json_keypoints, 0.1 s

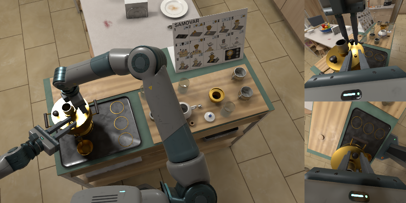R 584 79 231, 0 0 -100, -97 -26 0, 37. L 526 140 228, 52 -74 -43, -82 -57 0, 24. Base. Camera 52 -95 1294, 40 -12 -91, -29 -96 0
{"right": {"points": [584.3, 79.2, 351.1, 611.7, 86.6, 231.1, 556.3, 71.6, 231.2]}, "left": {"points": [464.5, 228.7, 279.6, 508.4, 127.2, 227.9, 544.6, 152.6, 227.9]}, "base": [0.0, 0.0, 0.000]}

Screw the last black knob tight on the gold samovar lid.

{"right": {"points": [584.9, 78.9, 351.0, 612.3, 86.1, 231.0, 556.7, 71.3, 231.1]}, "left": {"points": [464.5, 228.4, 277.8, 507.5, 126.4, 226.1, 545.4, 152.9, 225.9]}, "base": [0.0, -0.2, 0.000]}
